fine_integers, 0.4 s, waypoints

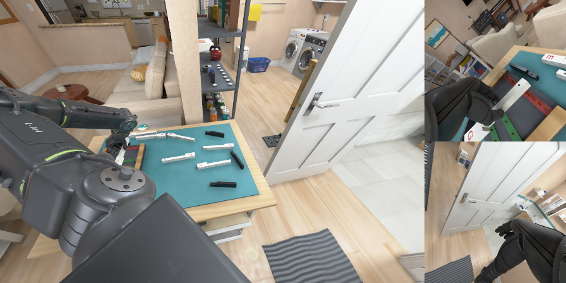R 517 -216 1413, 0 0 -100, 100 0 0, 81, tips 13 -10 103, 18 89 104, 3 90 105, -11 90 102, -24 88 86. L 156 673 921, 1 -1 -100, 70 -71 2, 7, tips 13 -29 104, 18 -49 105, 3 -49 105, -10 -48 102, -24 -45 92. Base. Head 42 46. Camera 111 56 1432, 52 46 -72, 67 -74 0
51698,-21617,141291,-22208,-22218,27,8060,1255,-1038,10328,1775,8899,10427,331,8962,10528,-1054,8991,10218,-2366,8785,8576,15568,67339,92102,28918,11858,21,750,1287,-2874,10437,1776,-4898,10519,291,-4870,10487,-1044,-4801,10243,-2357,-4539,9196,0,0,0,7308,8020

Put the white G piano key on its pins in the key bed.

51711,-21642,141290,-22193,-22207,31,8060,1252,-1034,10329,1776,8898,10428,330,8961,10528,-1056,8989,10218,-2367,8783,8577,14462,68250,91212,28528,12956,-24,0,1250,-4467,9843,1716,-3937,10146,327,-4424,10287,-1015,-4551,10152,-2347,-4587,9195,-4,-4,0,7305,8019
